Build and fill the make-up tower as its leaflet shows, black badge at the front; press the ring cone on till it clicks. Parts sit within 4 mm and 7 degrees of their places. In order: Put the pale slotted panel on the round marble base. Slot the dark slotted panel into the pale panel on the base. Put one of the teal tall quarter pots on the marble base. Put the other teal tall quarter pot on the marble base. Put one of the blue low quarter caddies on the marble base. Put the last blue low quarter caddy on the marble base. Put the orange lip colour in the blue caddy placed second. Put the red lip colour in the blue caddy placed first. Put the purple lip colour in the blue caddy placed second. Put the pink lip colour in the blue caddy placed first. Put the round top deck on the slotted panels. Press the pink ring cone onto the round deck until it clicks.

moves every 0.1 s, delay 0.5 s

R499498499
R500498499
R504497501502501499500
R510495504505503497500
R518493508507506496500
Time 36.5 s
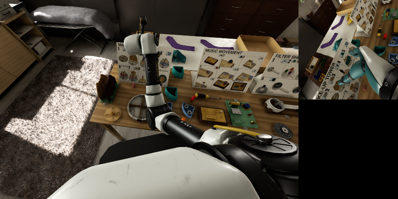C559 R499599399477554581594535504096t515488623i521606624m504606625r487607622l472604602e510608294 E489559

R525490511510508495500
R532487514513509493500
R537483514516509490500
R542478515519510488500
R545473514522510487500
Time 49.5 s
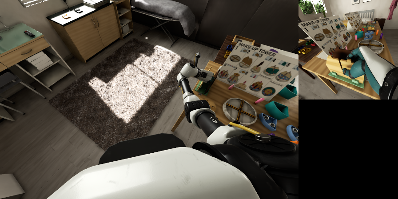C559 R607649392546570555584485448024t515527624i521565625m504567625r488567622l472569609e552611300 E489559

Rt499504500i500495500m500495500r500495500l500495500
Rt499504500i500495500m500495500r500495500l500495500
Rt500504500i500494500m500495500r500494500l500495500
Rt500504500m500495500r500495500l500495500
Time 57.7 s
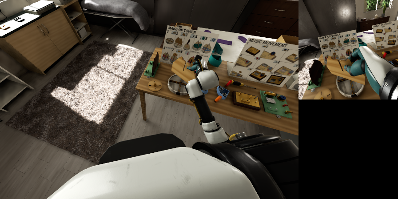C559 R562615378460566564574483565000t514538623i520553626m503552624r487550621l472550609e575624260 E489559

R513526516501481499500
R514529519501478499500
R514527518501478500500
R512523516501481500500
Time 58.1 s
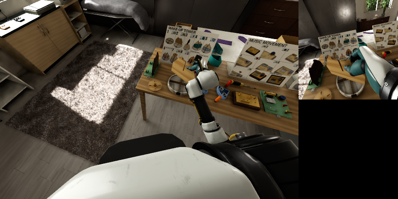C559 R562616379458566562572483567000t514538623i520553626m503552624r487550621l472550609e578623259 E489559

R511521515501483499500
R510519514501484499500
R509516512501486500500
R508513510501488500500t501530485i499477488m501494497
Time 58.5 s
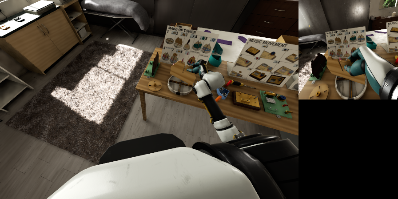C559 R566627385444566550553482583000t514538623i520553626m503552624r487550621l472550609e590615262 E489559

R504507506501492500500
hold
R499498499
hold
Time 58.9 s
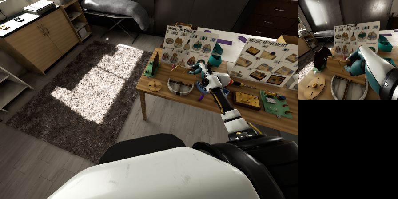C559 R571638390432565534529481594000t514538623i520553626m503552624r487550622l472550609e593610270 E489559

hold
hold
hold
R499499499499501500500
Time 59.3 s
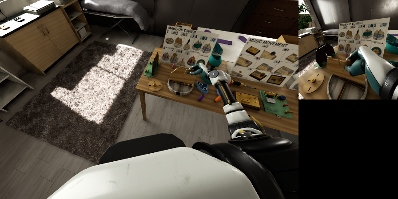C559 R572640392430565530522480596000t514538623i520553626m504552624r487550622l472550609e593608274 E489559

R499499498499502500500
R499500498499503500500
R500500498498504500500
R500500499498504500500
R499500499499503500500
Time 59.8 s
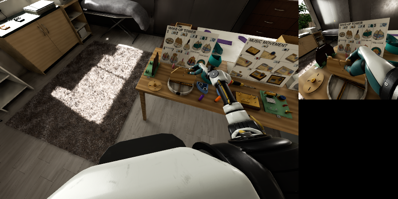C559 R572640392430565530522480595000t514538623i520553626m504552624r487550622l472550609e593608274 E489559

R499500499499502500500
R499500498499502500500
hold
hold
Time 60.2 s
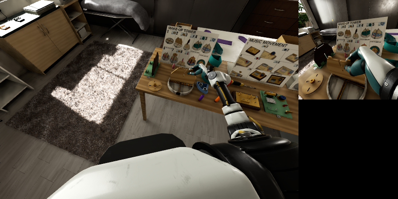C559 R572641392432566531527483595000t514538623i520553626m504552624r487550622l472550609e592610273 E489559

hold
hold
hold
hold
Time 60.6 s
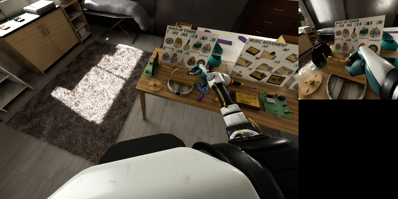C559 R572642392433566532530484594000t514538623i520553626m504552624r487550622l472550609e591610272 E489559

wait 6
R499500499
R499501499
R498502499
R498501500
R499501499
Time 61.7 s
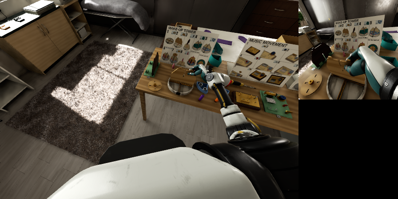C559 R573642392433566533530484594000t514538623i520553626m504552624r487550622l472550609e591610272 E489559

R499501499
R499502499499500500500
R499501499
R499501499
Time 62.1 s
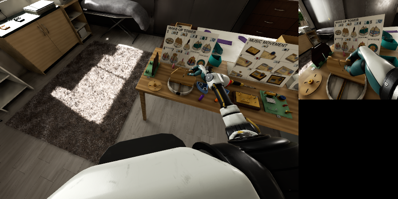C559 R572643392432566533530484594000t514538623i520553626m504552624r487550622l472550609e591611272 E489559

R499501499
R499501499
R499501499
R499501499t501529486i498476487r501496498
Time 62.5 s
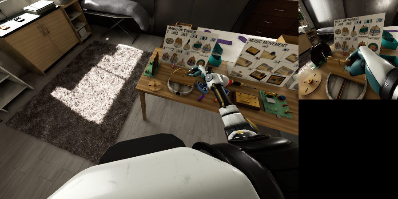C559 R572644392432566532530485594000t514538623i520553626m504552624r487550622l472550609e590611273 E489559

R498502499
R499498499
Ri497477488
hold
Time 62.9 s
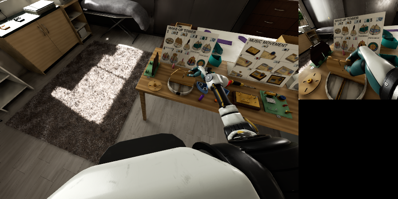C559 R573645392432566532530485594000t514538623i520553626m504552624r487550622l472550609e590611273 E489559

hold
hold
R498498499
hold
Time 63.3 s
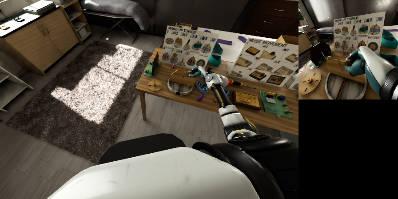C559 R573646392432567532530485594000t515537623i522553625m504552624r487550622l472550609e590611273 E489559

R498498499
R498499499t500520492i498485493m500496498r501497499
Rt500505499i499496499m500499500r500499500
Rt500499500i500502500m500502500r500502500l500502500
Rt499497500i500504500m500504500r500504500l500504500
Rt499494499i500509499m500508500r500507500l500507500
Rt500488500i500515500m500514500r500516500l500518500
Rt500491501i499512500m500511501r500512500l500515500
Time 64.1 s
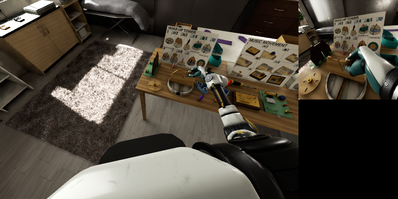C559 R572646392432566532530485594002t515536624i522553626m504552625r487550622l472550609e590612273 E489559

Rt500496501i499506500r500509500
Rr500504500l501504500
Rt500501500m500501500
hold
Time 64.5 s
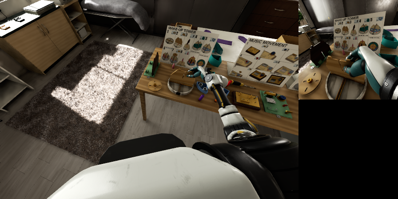C559 R572646392432566532530485594016t515530624i522562625m504560625r487558622l472558609e590612273 E489559

hold
hold
R500485499
R500472499t500495500i500504500m500505500r500505500l500505500
